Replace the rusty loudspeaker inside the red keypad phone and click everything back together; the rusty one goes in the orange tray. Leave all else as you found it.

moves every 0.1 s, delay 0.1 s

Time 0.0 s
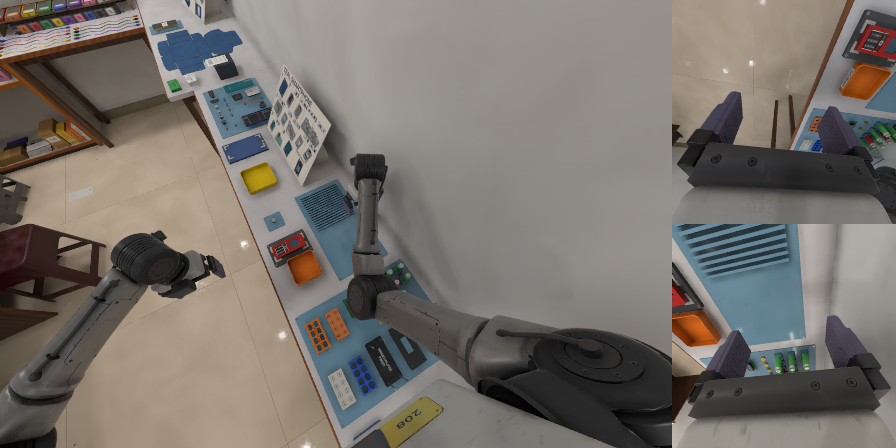C563 R524661346500600500588500548094e524642269 L417643279500600500588500548094e383605205

hold
R500498500 L500498500
R500491500e500491500 L500491500e500491500
R500483500e500482500 L500483500e500482500
R500475501e500476500 L499475501e500476500
R500472500e500476501 L500472500e499475501
R500473500e500477501 L500473500e499476501
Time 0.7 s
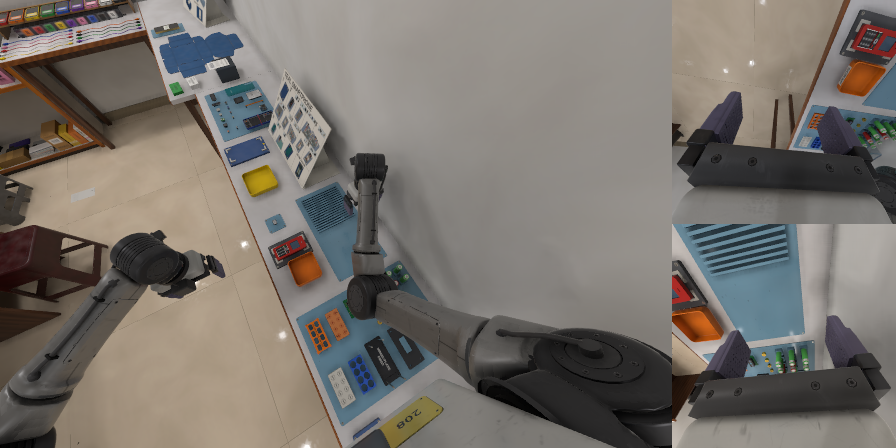C563 R522658349500600500588500548094e523640272 L415640281500600500588500548094e382603207

R500476500e500478501 L500476500e500477500
R500480500e500479500 L500479500e500479500
R500480500e500479500 L500480500e500480500
R500481500e500479499 L500482500e500480500
R500485500e501480498 L500486500e501481499
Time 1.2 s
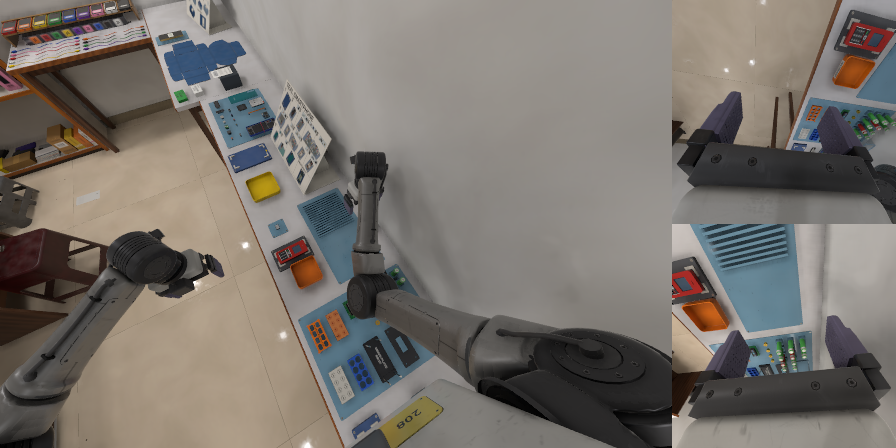C564 R525659343500600500588500547094e525643266 L418642276500600500588500547094e383605202

Re501488498 L500493500
hold
hold
hold
hold
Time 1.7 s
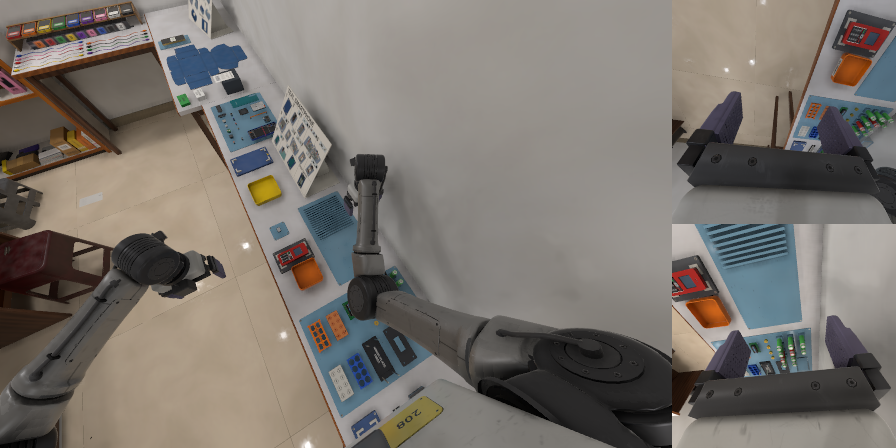C563 R522663348500600500588500548094e522644272 L415645281500600500588500548094e381607207

hold
B500500505
B501500515
B502500527
B503500538
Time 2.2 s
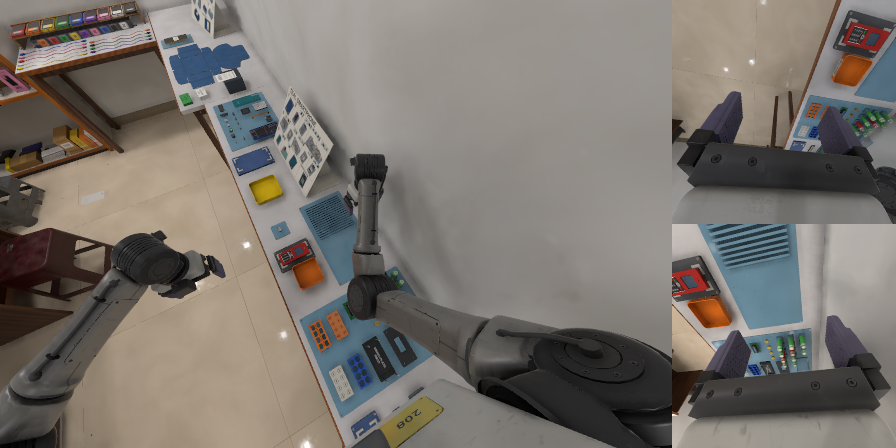C563 R520662349500600500587500549094e522644272 L414645280500600500587500549094e381607206

B504500547
B504500557
B505499565
B505499572
B506499577
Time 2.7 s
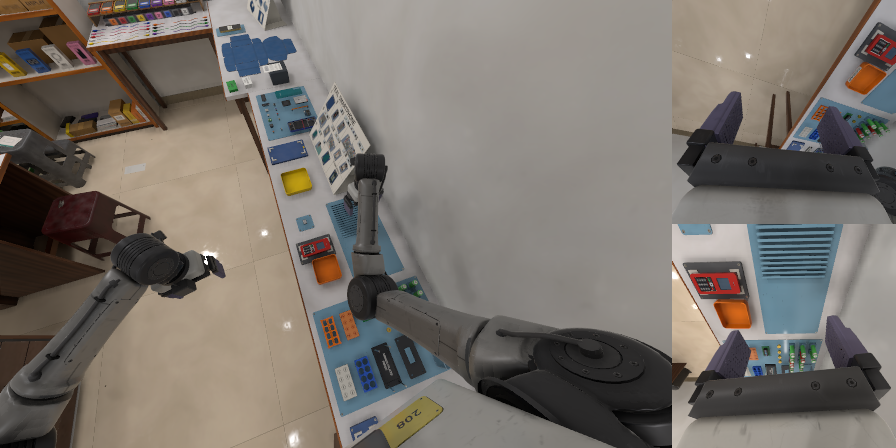C563 R520660346500600500586500550094e523642270 L415642276500600500586500550094e384604201

B506499581
B506498584
B506497584
B506497583
B506497582
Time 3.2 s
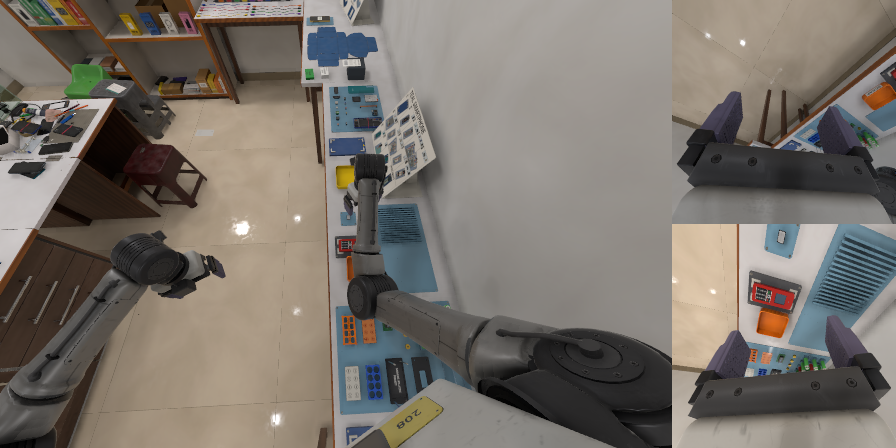C564 R517661346500600500586500551094e521642269 L413643274500600500586500551094e383605199

B505497578
B504497572
B504498565
B503498557
B502497549
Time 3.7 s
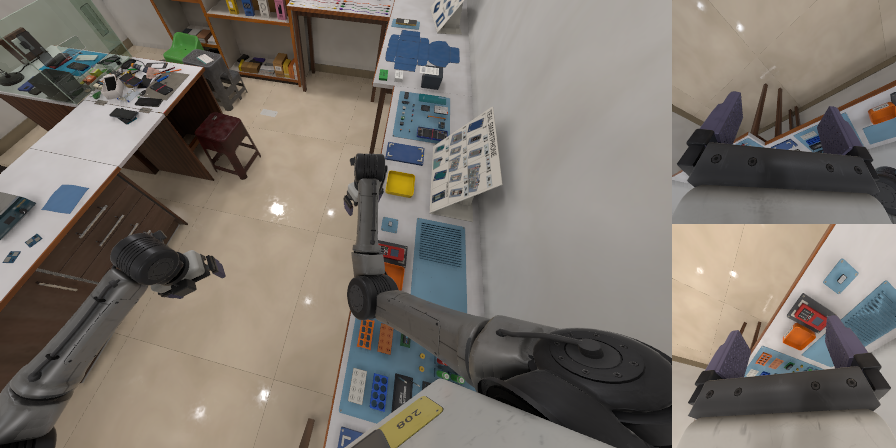C564 R518660347500600500587500550094e520642271 L413642278500600500587500550094e380605203

B502498540
B502499528
B501499517
hold
hold
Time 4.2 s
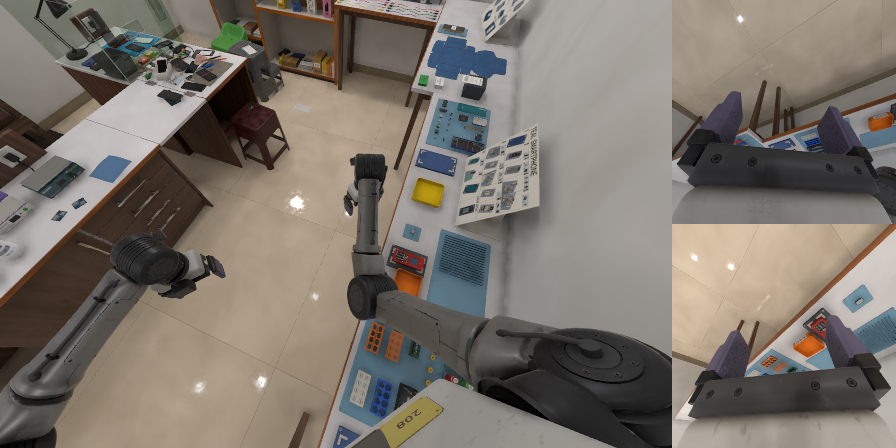C564 R521662348500600500587500548094e523643271 L415644280500600500587500548094e382606205

hold
hold
hold
hold
R501501500500501500500
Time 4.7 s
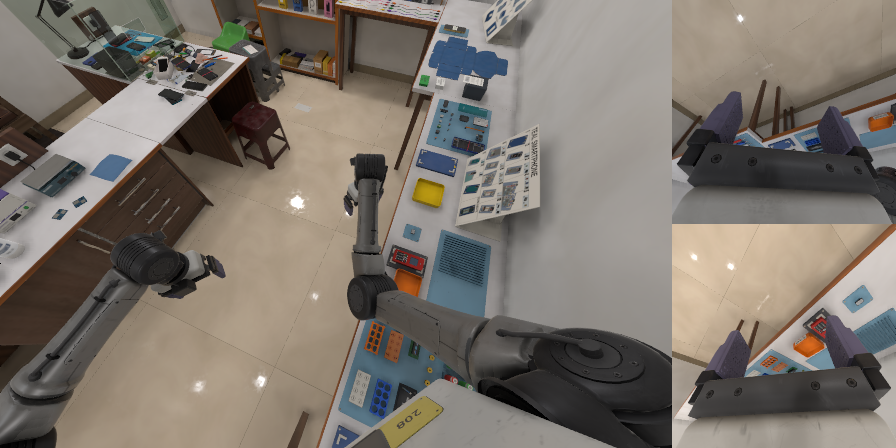C564 R522662348500600500588500548094e523643271 L415644280500600500588500548094e382606206

R503503499500504500500
R505507497500508500500e504504497
R507510496500511500500e507506495
R510513495500515500500e510508494
R513515494499518501500e510508493
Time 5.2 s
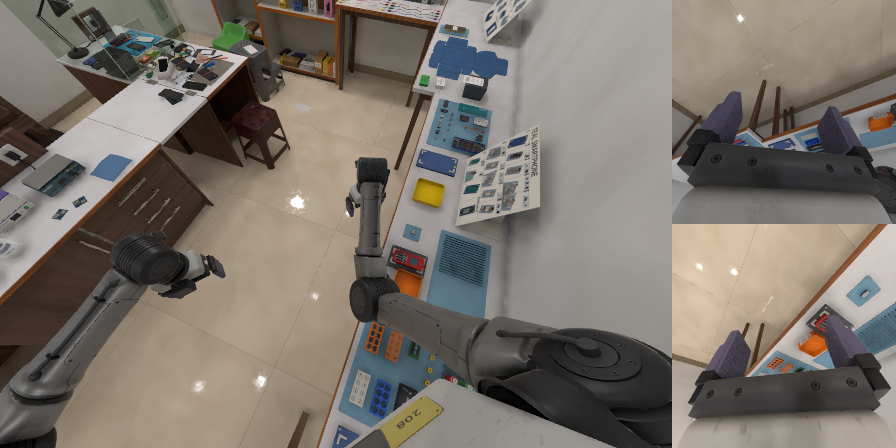C564 R524665347500600500593500537094e524645270 L415644280500600500588500548094e382606206

R515518493499521501500e512510491
R517520492499525500500e514511490
R519522490499528500500e516512488
R521523488499530500500e517512486
R523523487500532500500e518512484
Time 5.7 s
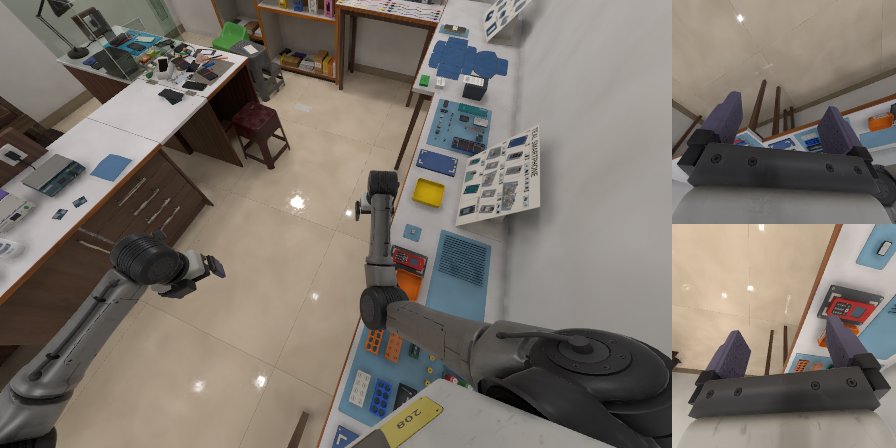C564 R533675342499600499600501495094e531650265 L415644280500600500588500548094e382606206

R524523486500534500500e520512483
R526523485499535499500e521512483
R526523484499536499500e521512483
R527522484500536500500e522511481
R528521483500537500500e523510481
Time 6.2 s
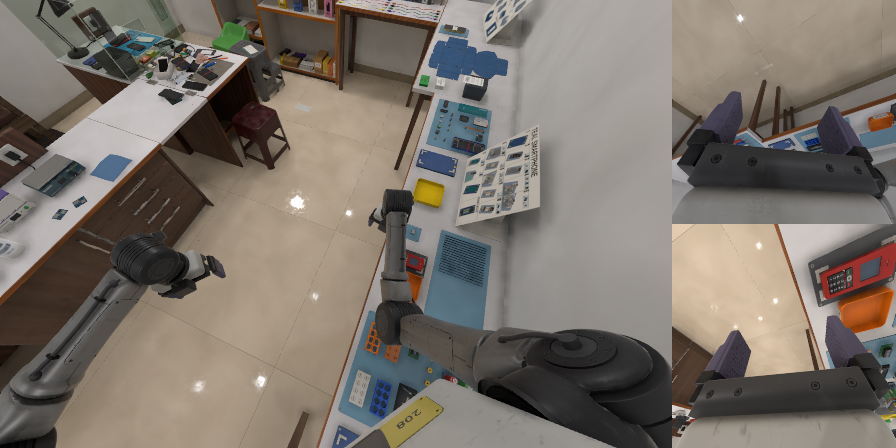C564 R545687335499600498579500438094e541656257 L415644280500600500588500548094e382606206

R528520483500536499500e522508481
R527518483500536499500e522508481
R526516483500535499500e522507482
R525514483500533500500e521506482
R524513484500531500500e519504483
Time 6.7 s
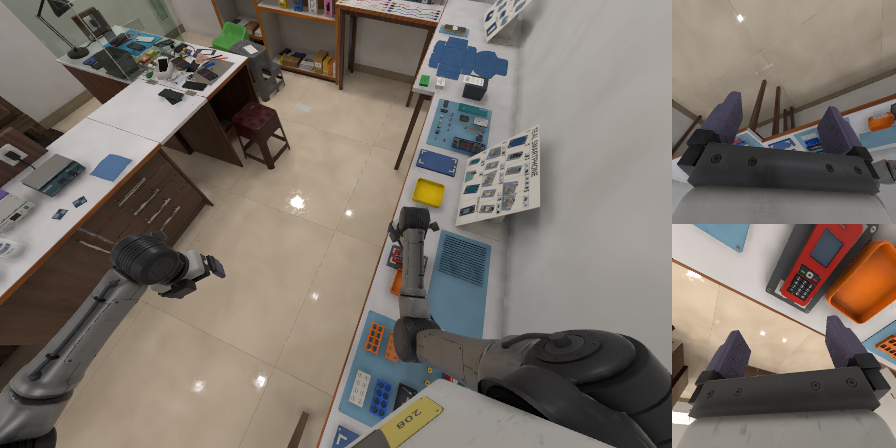C564 R559696326499600499527499404094e552660247 L415644280500600500588500548094e382606206

R522511485500529499500e518503484
R520509487500526499500e517502486
R517508488500523500500e515502487
R515506490500520500500e513501489
R513505491500517499500e511501490
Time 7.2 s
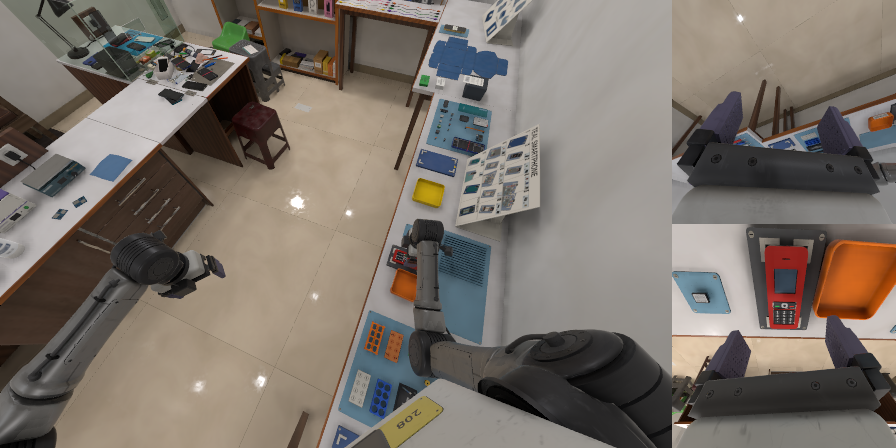C564 R570701319499600499480499402094e561662239 L415644280500600500588500548094e382606206

R510503493500513499500e508500492
R507503495500509500500e506500494
R504501497500505500500e504500497
R502501499500502500500
hold
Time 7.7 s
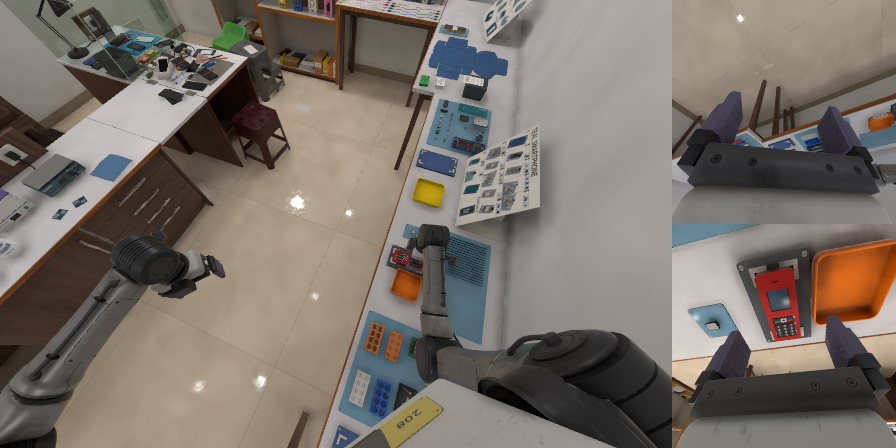C564 R574702316500600500463500407094e565662235 L415644280500600500588500548094e382606206

hold
hold
R500507501500500500492
R499515502
R498521502
R498522502501500500500
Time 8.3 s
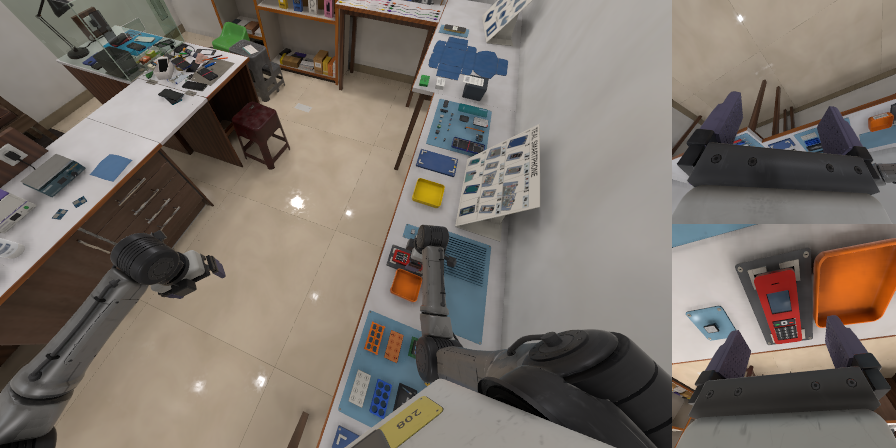C564 R574705317500600500462500407094e565662236 L415644280500600500588500548094e382606206

R498524502
R499525502500500500492
R499521502500500500500
R500515501500500500492
R499512499
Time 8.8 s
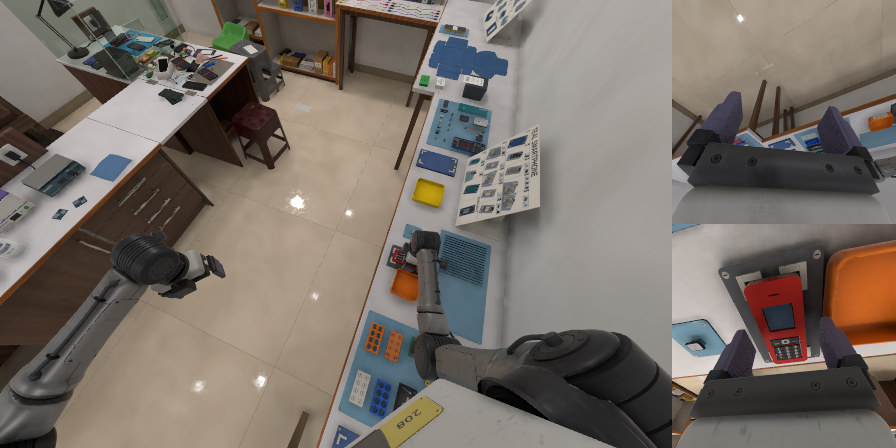C564 R573716318500600500462500407080e564662237 L415644280500600500588500548094e382606206

R499509497501500499492
R500501499
R501498501501500500492
hold
R500500500500500500492
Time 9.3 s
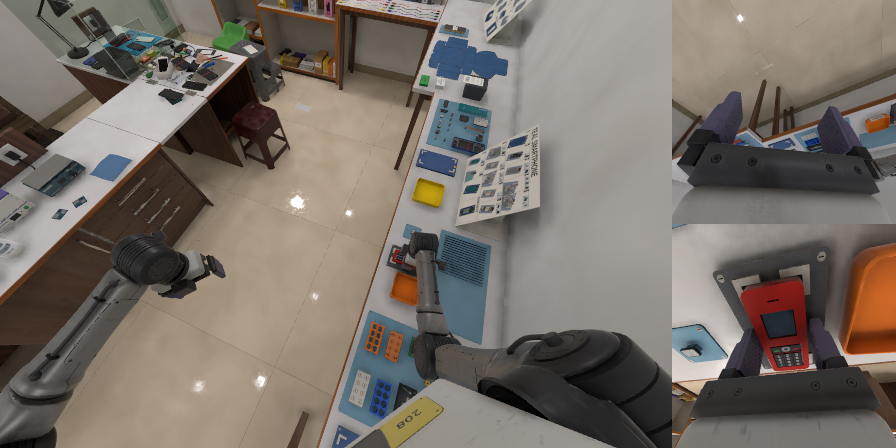C564 R573719318500600500463500407055e564662237 L415644280500600500588500548094e382606206

hold
hold
R500500500
R500500500500500500494
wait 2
R500499500
R500498500
R500497500
hold
R500496500
hold
R500495500
hold
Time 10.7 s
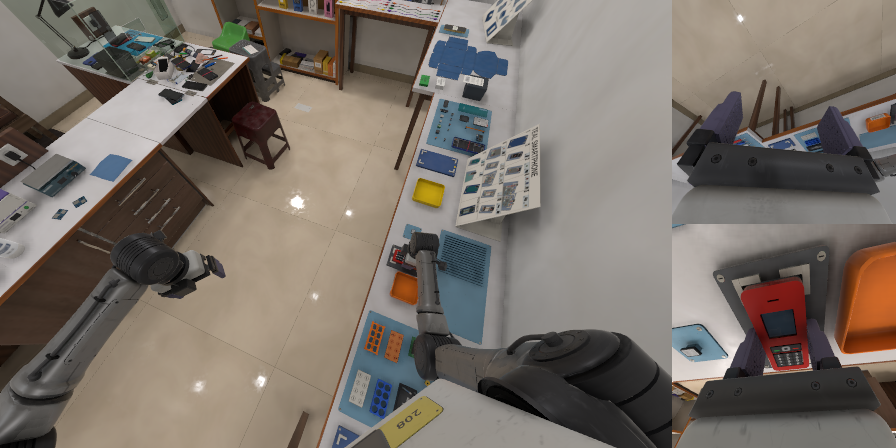C564 R573719318500600500463500407051e564662237 L415644280500600500588500548094e382606206

hold
R500499500
R500499500
hold
R500499500
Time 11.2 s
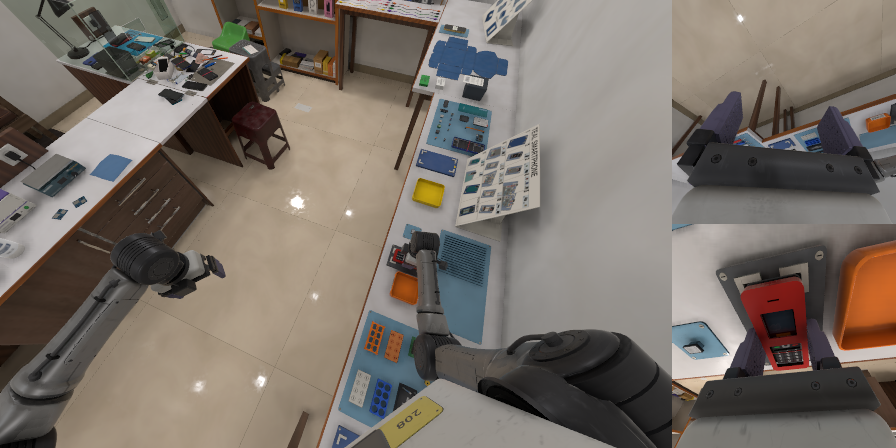C564 R573718318500600500463500407051e564662237 L415644280500600500588500548094e382606206

R499498500
R499497500
R500495500
R500494500
R500493500
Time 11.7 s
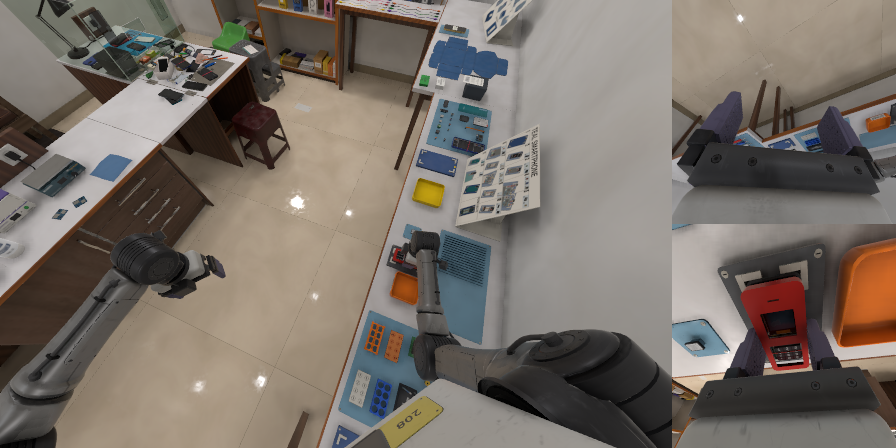C564 R573716318500600500463500407051e564662237 L415644280500600500588500548094e382606206

hold
hold
hold
R509500499
R520499498e514500498
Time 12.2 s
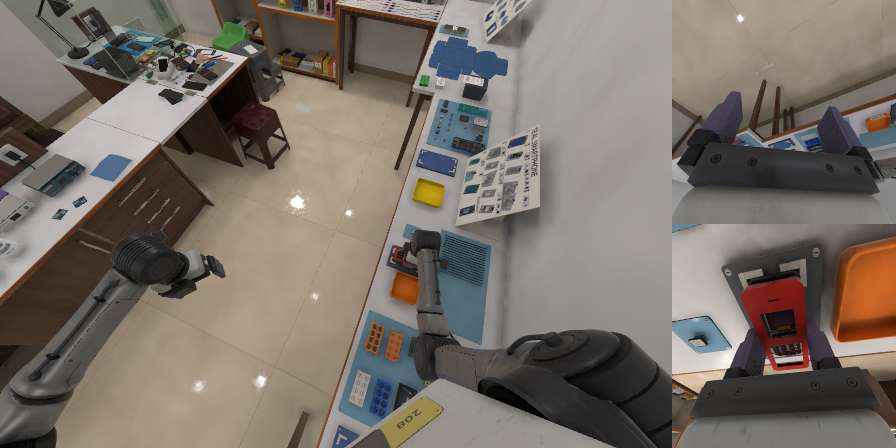C564 R573715318500600500463500407051e564662237 L415644280500600500588500548094e382606206

R535499496e523500498
R546500495
R551500493
R552499493
R552499494
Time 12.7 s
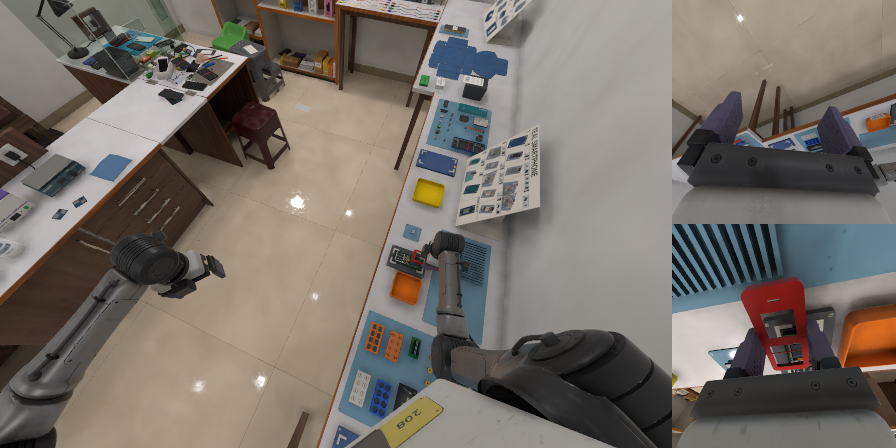C564 R593714315500600500463500407051e574662236 L415644280500600500588500548094e382606206

R552500495
R551500494
R548501494
R537507495
R525513497
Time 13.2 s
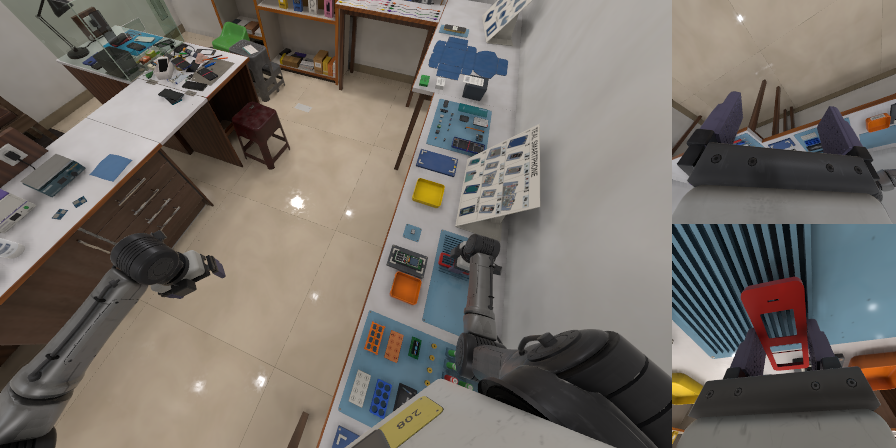C564 R619715312500600500463500407051e589659236 L415644280500600500588500548094e382606206

R512514499
R504512500500500500515
R500507500
hold
hold
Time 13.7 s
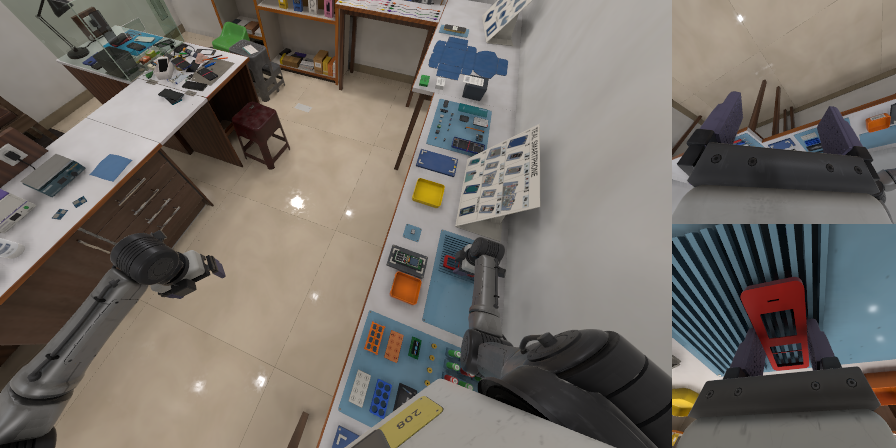C564 R624720312500600500463500407051e592658238 L415644280500600500588500548094e382606206

hold
hold
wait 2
R500493500e504499497
R498485500
R488480502
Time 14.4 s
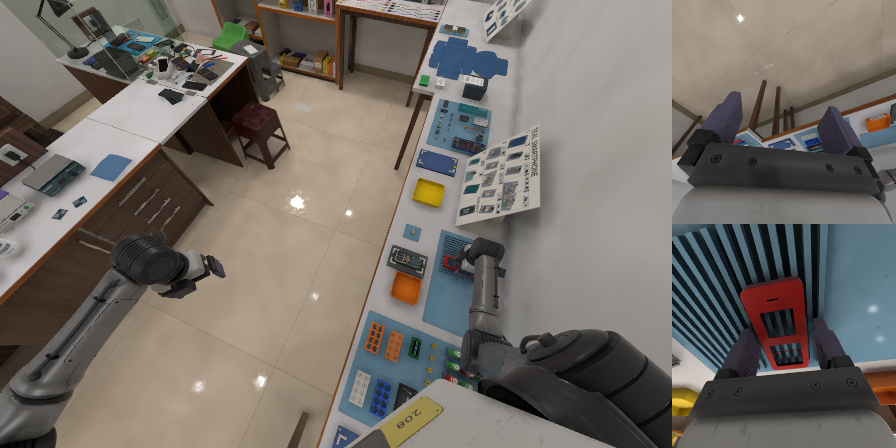C564 R623719312500600500463500407066e592658238 L415644280500600500588500548094e382606206

R474482503500500500492
R459490505
R451498506
R447501507
R447502506
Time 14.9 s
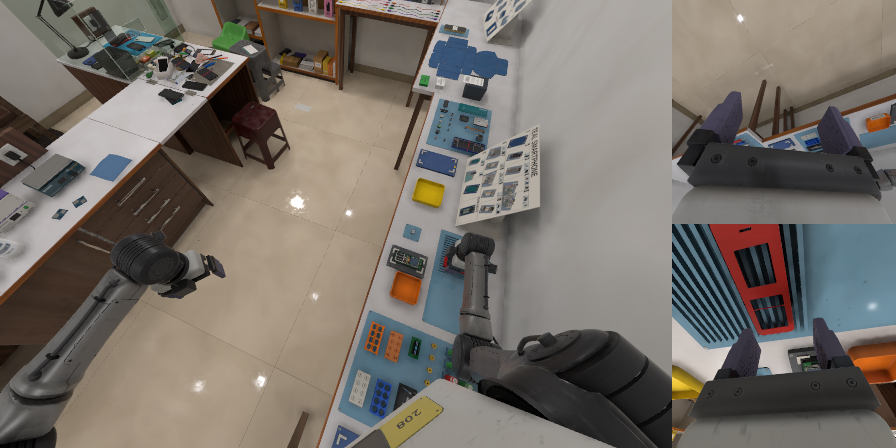C564 R609713314500600500463500407066e585660235 L415644280500600500588500548094e382606206

R447502506500500500492
R448502506
R451502506e476501502
R457501505
R470501504
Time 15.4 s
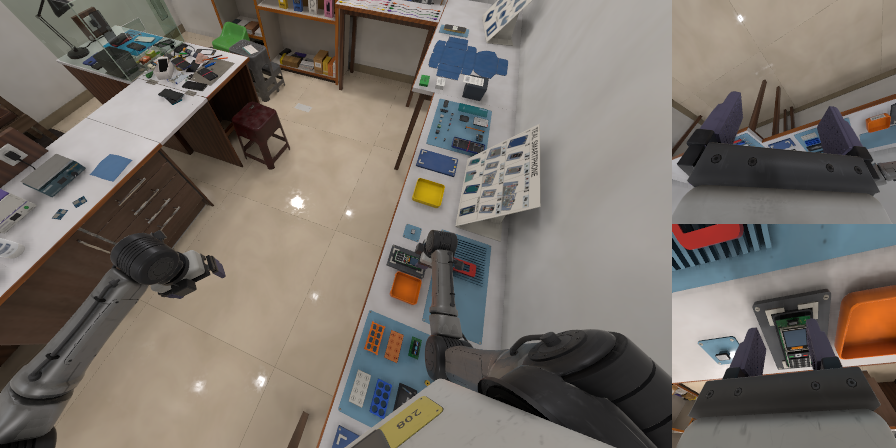C564 R582714317500600500463500407052e570662236 L415644280500600500588500548094e382606206

R481500503
R492501501
R498500500
hold
hold
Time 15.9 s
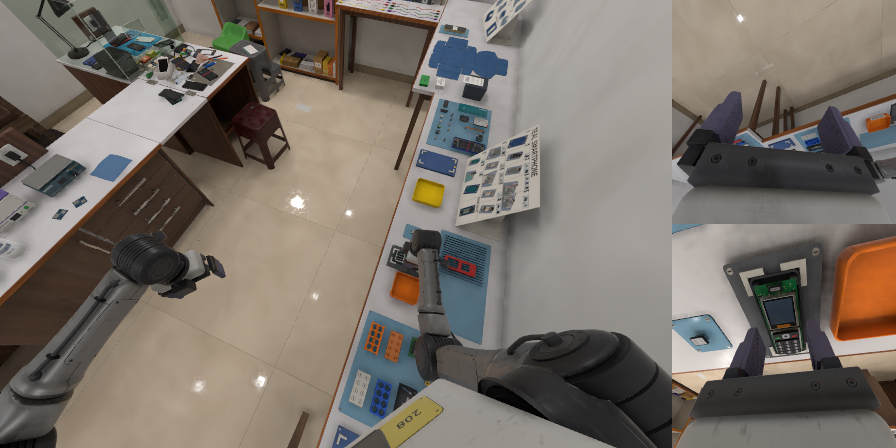C564 R573714318500600500463500407052e565662236 L415644280500600500588500548094e382606206

hold
R500507500
R500513500
R500514500
R501511500
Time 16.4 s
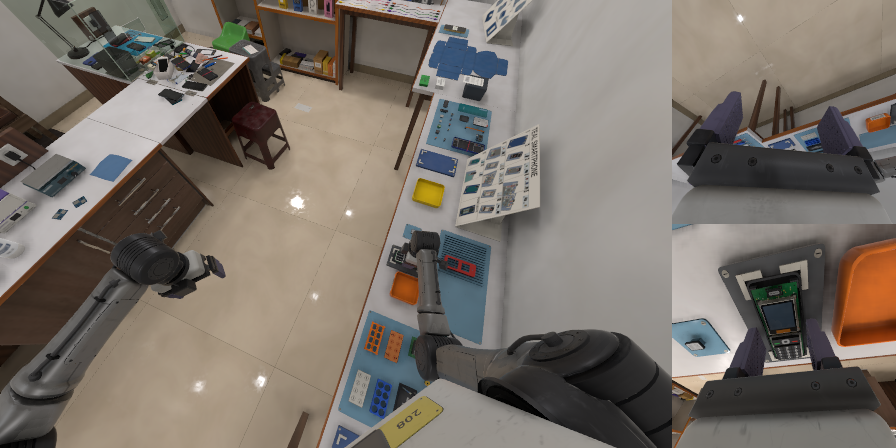C564 R573717318500600500463500407052e565662237 L415644280500600500588500548094e382606206

R501506500
hold
hold
R500500500500500500492
hold
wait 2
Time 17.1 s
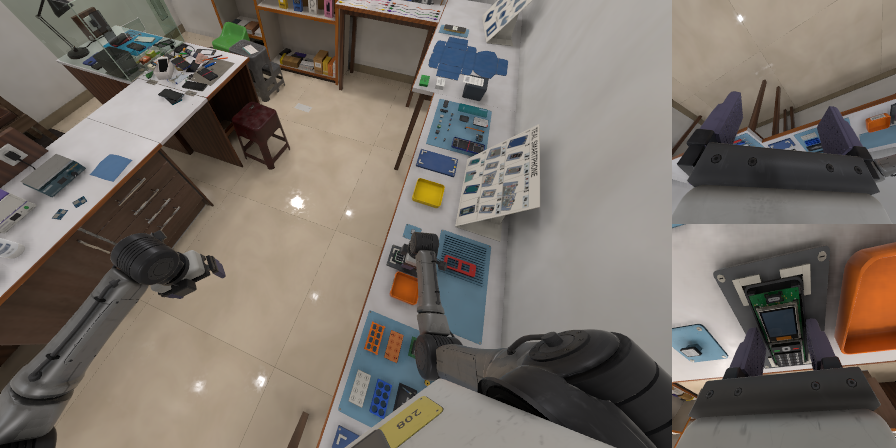C564 R573719318500600500463500407050e565662237 L415644280500600500588500548094e382606206

R500500500500500500493
hold
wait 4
R500493499
R503486497
R515484488
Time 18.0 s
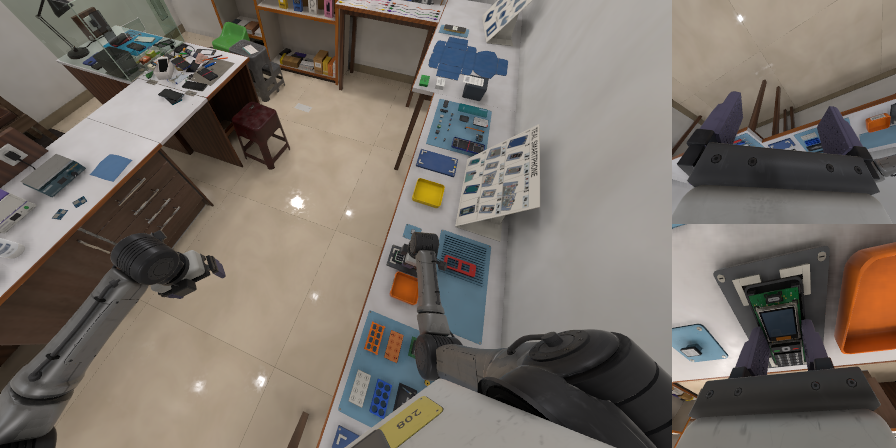C564 R573719318500600500463500407042e565662237 L415644280500600500588500548094e382606206

R528488477
R538495468
R542500464e524497469
R543502464e526495468
R543502465
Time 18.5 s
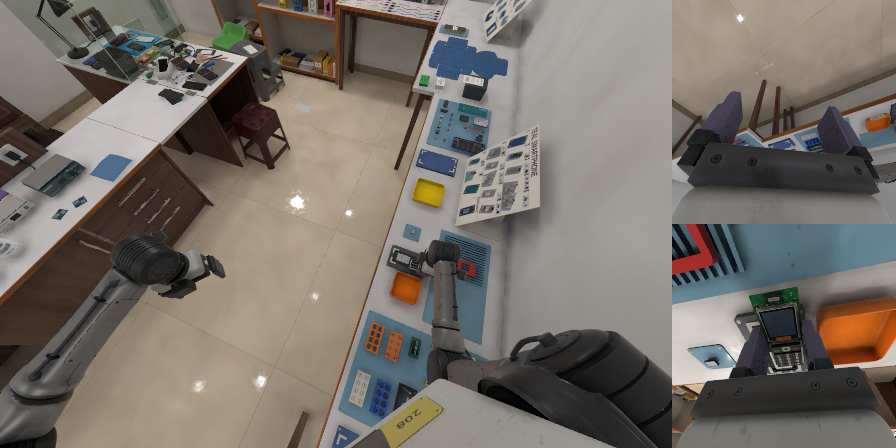C564 R587714306500600500463500407042e572661226 L415644280500600500588500548094e382606206

R541503466
R538506468
R528512476
R518518486
R507519494
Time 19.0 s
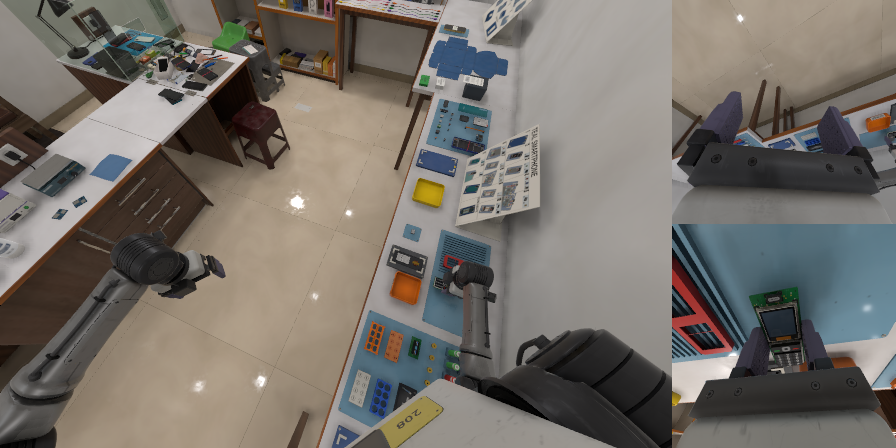C564 R607717290500600500463500407042e581658213 L416644280500600500588500548094e382606206

R502515498500500500510
R500508500
hold
hold
hold
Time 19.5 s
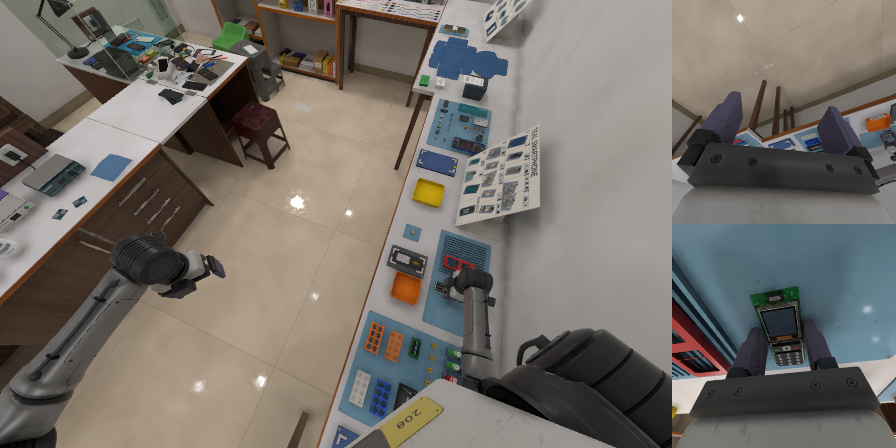C564 R609723288500600500463500407052e582658213 L415644280500600500588500548094e382606206

hold
R500492500
R499484500500499500500
R496480503499494501500
R491481507498487504492
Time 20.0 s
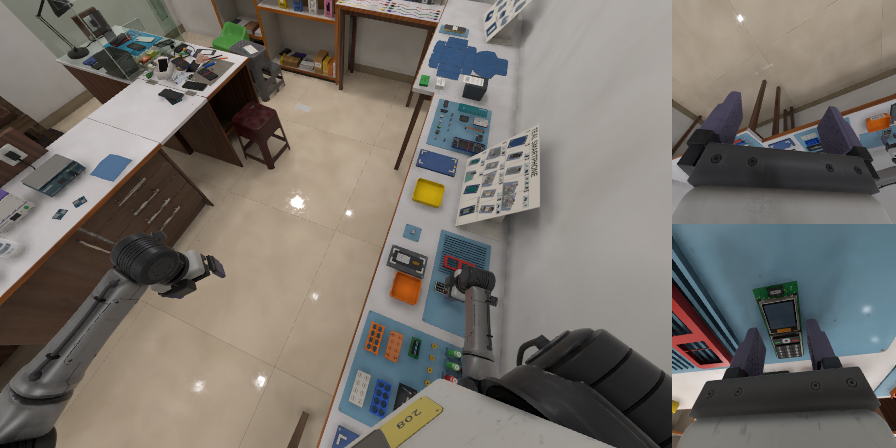C564 R608719288500600500464500407052e582658212 L415644280500600500588500548094e382606206

R485487513497478507500
R481494516497471508500
R478499518496468509500e525498521
R477500518496467510492
R477500518496467510500
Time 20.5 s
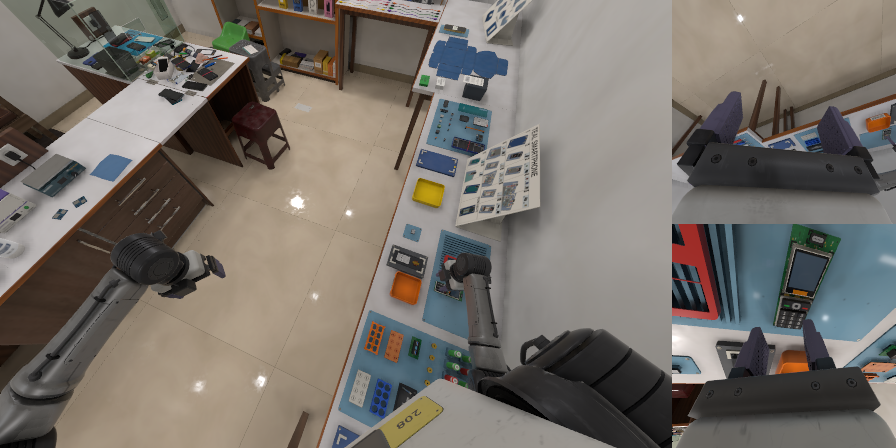C564 R599714295489599492508493401040e590657218 L415644280500600500588500548094e382606206

R477499517496467510492
R478499517496467510500
R479499518496467510500
R479500518495467509500
R479500517496468509500
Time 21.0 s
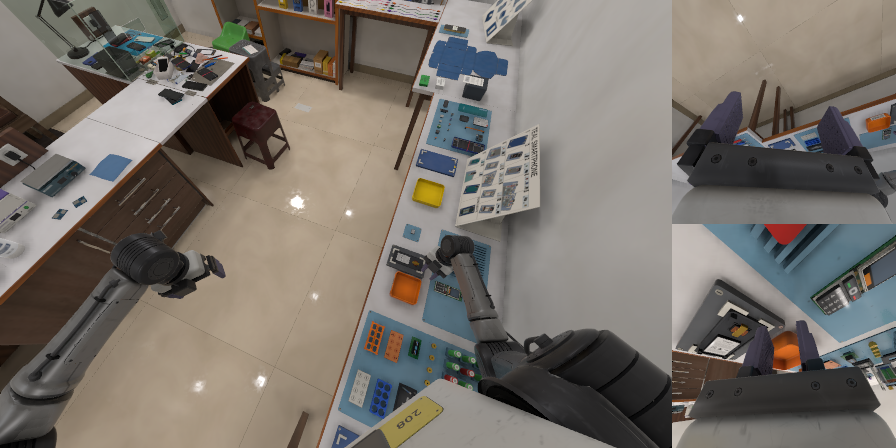C564 R588714304482595476564493423031e599656233 L415644280500600500588500548094e382606206

R481499516496470509500
R483499513496473508497
R488499511498480506500
R492500506499488504500
R496500502499494502500
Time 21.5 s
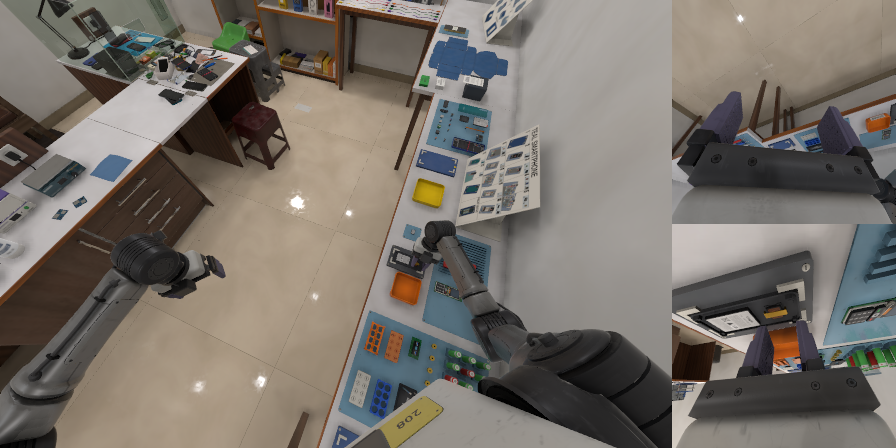C564 R580714311484591462592499460031e601654249 L415644280500600500588500548094e382606206

hold
hold
hold
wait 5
R500505500500500499500
R501510501500500498500
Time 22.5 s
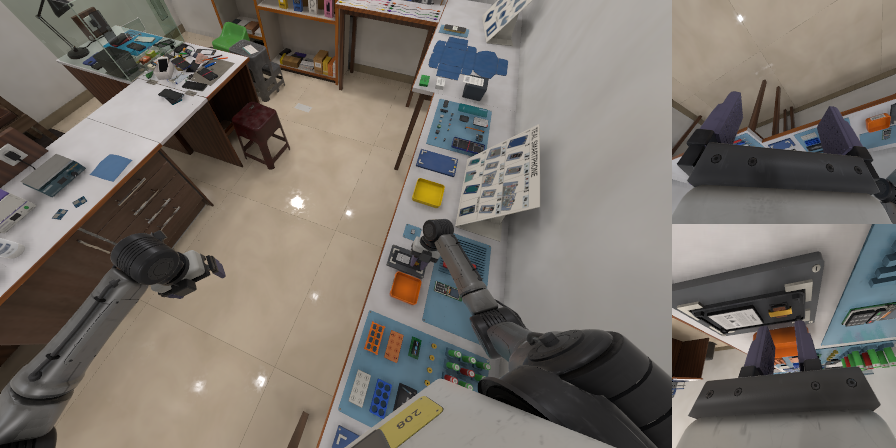C564 R579714311484591461593500463028e601654251 L415644280500600500588500548094e382606206

R500512500
R500509500
R500506500
hold
hold
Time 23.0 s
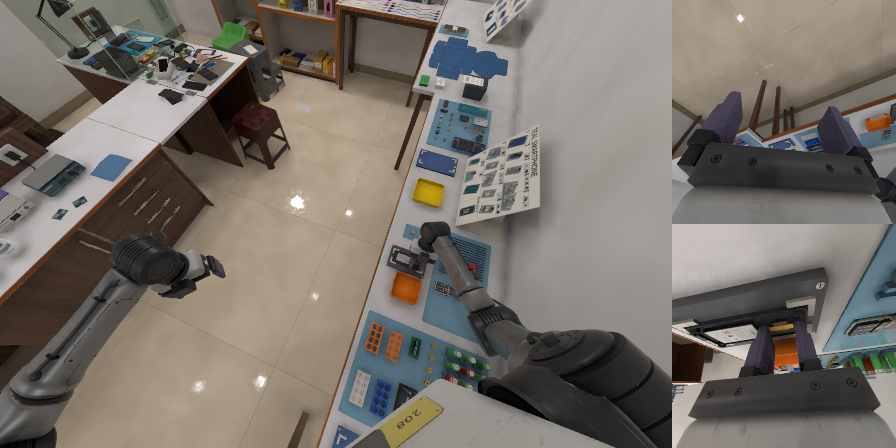C564 R579719311486591461593498463028e600654252 L415644280500600500588500548094e382606206

R500500500499500500492
hold
hold
R500500500
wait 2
R500498500
R500496500
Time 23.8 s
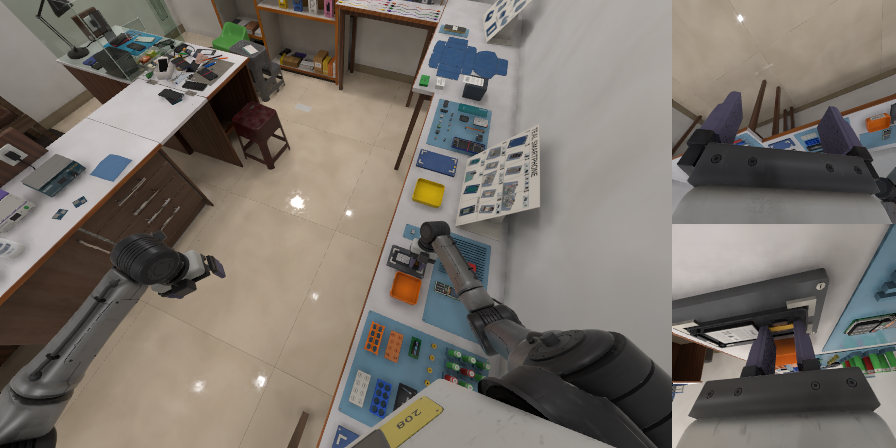C564 R579719311486591460593498463025e599654253 L415644280500600500588500548094e382606206

R500491500
R500489502
R498489512
R496493522
R494502528
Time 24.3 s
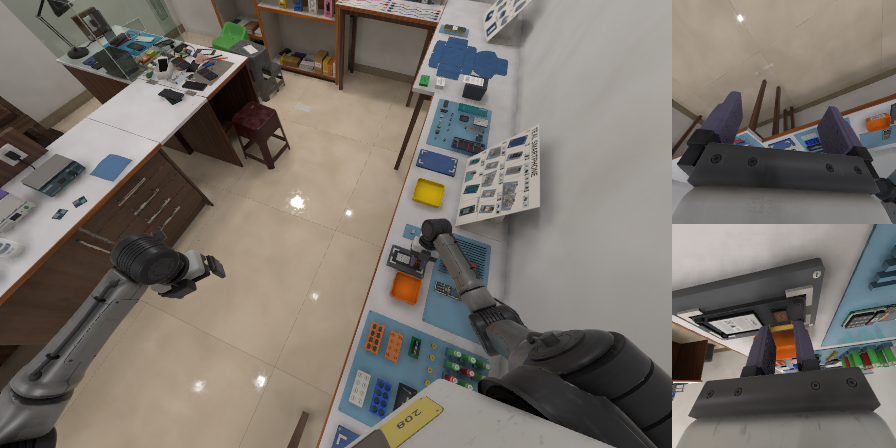C564 R579715313486591460593498463025e600654253 L415644280500600500588500548094e382606206

R495510525
R497514514
R499512505501500500510
R500508500501500500506
hold
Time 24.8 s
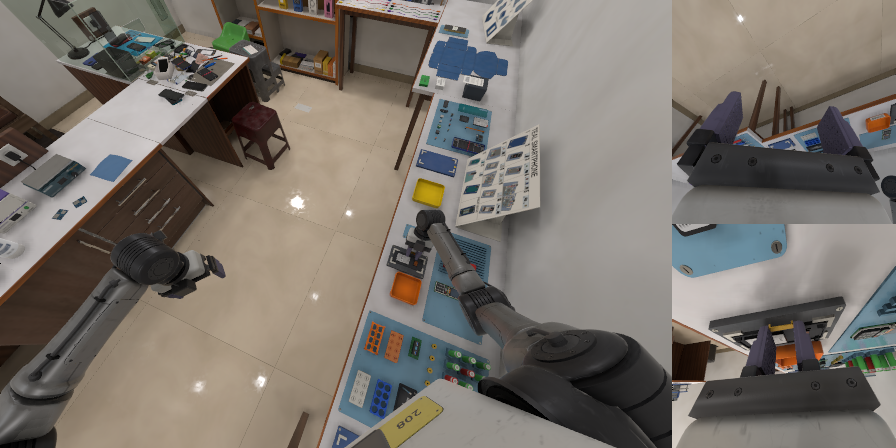C564 R577718323486591460593498463025e595653264 L415644280500600500588500548094e382606206

hold
hold
hold
hold
hold
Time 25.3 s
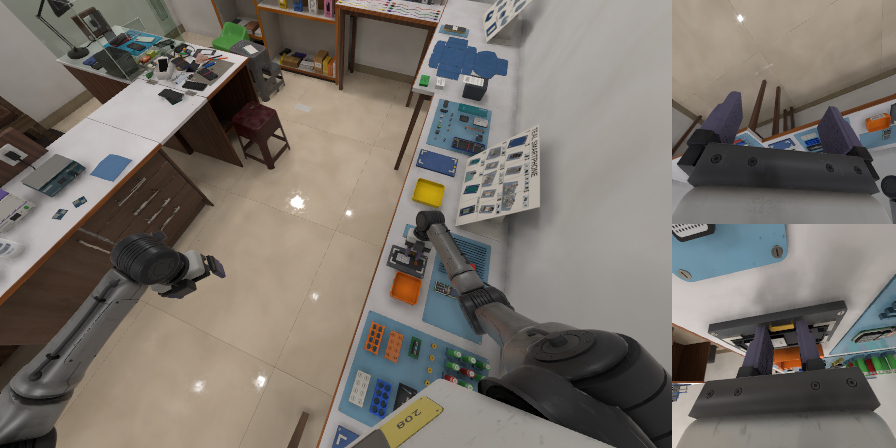C564 R577719323486591460593498463031e595653264 L415644280500600500588500548094e382606206

R500492498
R501486495
R504487484
R506493473500500501492
R505498472500500502500
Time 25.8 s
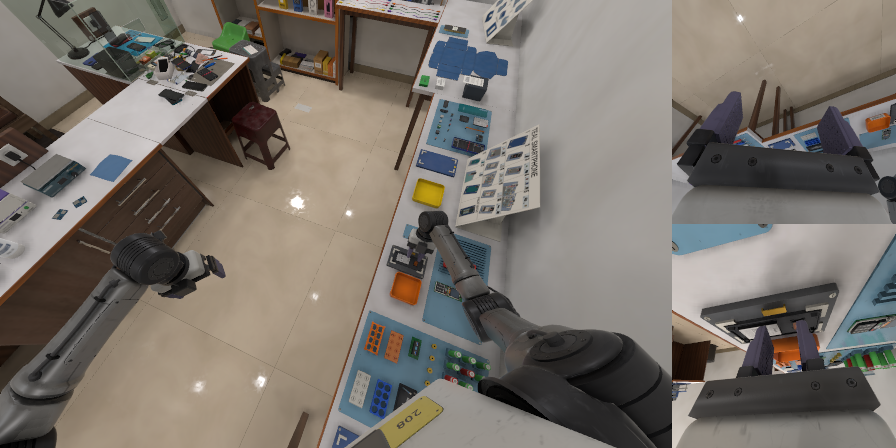C564 R578715318486591461593498463031e598653260 L415644280500600500588500548094e382606206

R503500480
R501500492
hold
hold
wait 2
R500505500
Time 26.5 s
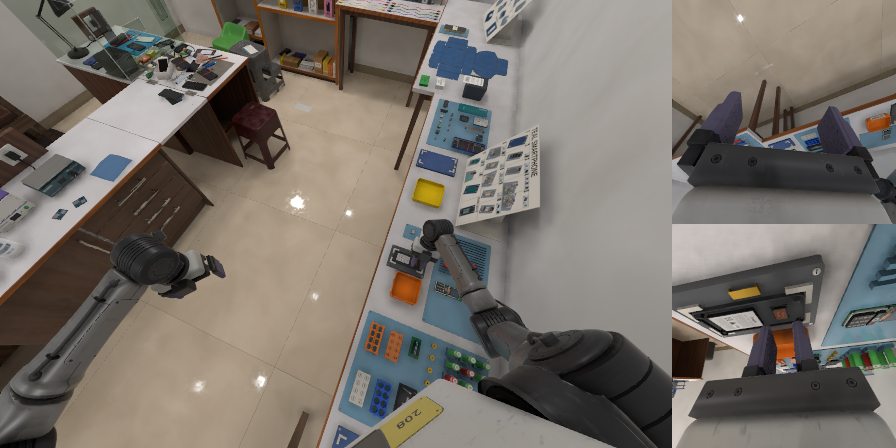C564 R579714311484591461593500463023e601654251 L415644280500600500588500548094e382606206

R500509500500501500500
R499510500
R499508500
R500505500
hold
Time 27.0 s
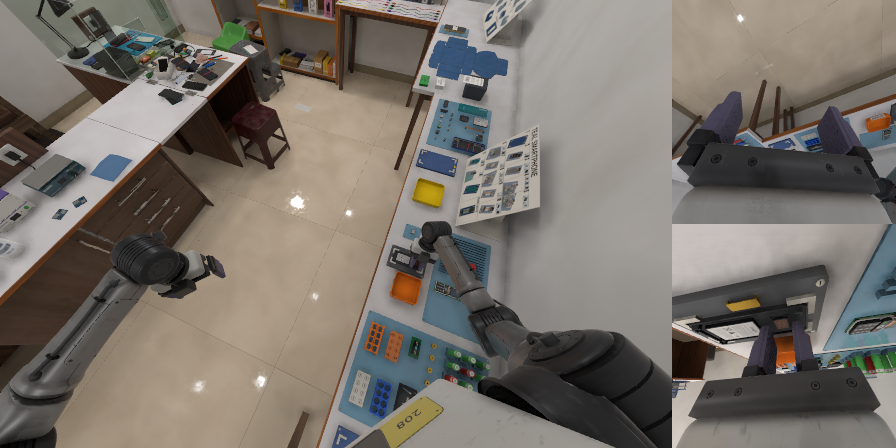C564 R579718311484591461593500462023e600654252 L415644280500600500588500548094e382606206

hold
R500500500500500500492
hold
hold
hold
R500500500500500500496
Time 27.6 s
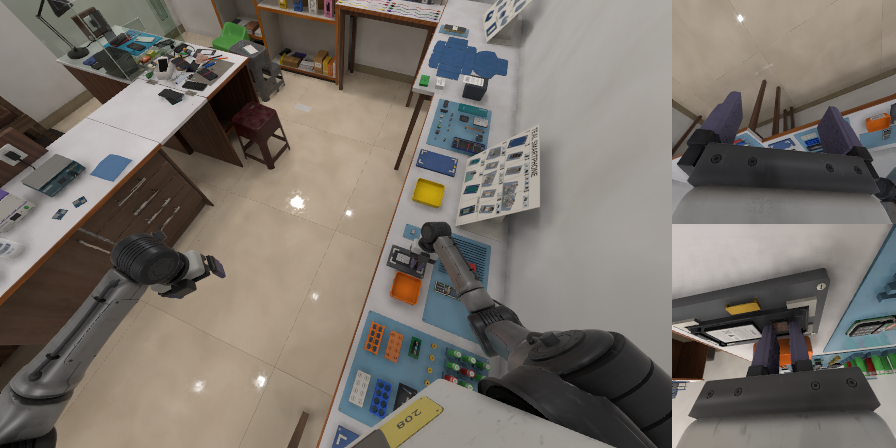C564 R579719311484591461593500462016e600654252 L415644280500600500588500548094e382606206

hold
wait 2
R500493500
R499487499
R494484489
R487486477
